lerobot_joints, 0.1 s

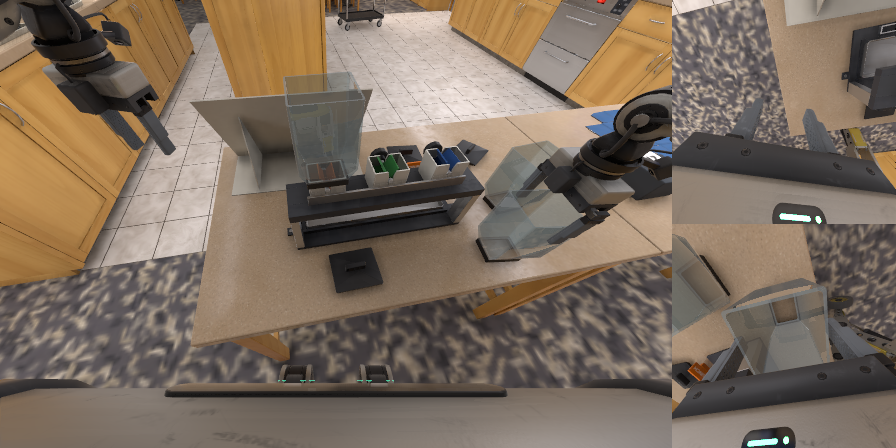R joints 112 77 -123 102 -88 77 111, 395 -415 932, 0 0 -100, -100 -4 0, 110. L joints 85 59 -69 94 -91 107 21, 459 329 1052, 0 0 -100, -22 -98 0, 56. Torso joints 429. Base. Head 0 54. Camera 113 0 1292, 58 0 -81, 0 -100 0
{"right_j1.pos": 112.1, "right_j2.pos": 77.5, "right_j3.pos": -123.4, "right_j4.pos": 102.5, "right_j5.pos": -87.8, "right_j6.pos": 77.4, "right_j7.pos": 111.1, "right_grip.pos": 100, "left_j1.pos": 85.3, "left_j2.pos": 59.0, "left_j3.pos": -69.0, "left_j4.pos": 93.7, "left_j5.pos": -91.4, "left_j6.pos": 106.9, "left_j7.pos": 21.3, "left_grip.pos": 51, "t1.pos": 429.0, "forward.pos": 0.0, "left.pos": 0.0, "turn_left.pos": 0.0, "pan.pos": 0.0, "tilt.pos": 54.4}

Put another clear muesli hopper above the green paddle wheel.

{"right_j1.pos": 112.1, "right_j2.pos": 77.5, "right_j3.pos": -123.4, "right_j4.pos": 102.5, "right_j5.pos": -87.8, "right_j6.pos": 77.4, "right_j7.pos": 111.1, "right_grip.pos": 76, "left_j1.pos": 85.3, "left_j2.pos": 59.0, "left_j3.pos": -69.0, "left_j4.pos": 93.7, "left_j5.pos": -91.4, "left_j6.pos": 106.9, "left_j7.pos": 21.3, "left_grip.pos": 51, "t1.pos": 429.0, "forward.pos": 0.0, "left.pos": 0.0, "turn_left.pos": 0.0, "pan.pos": 0.0, "tilt.pos": 54.4}
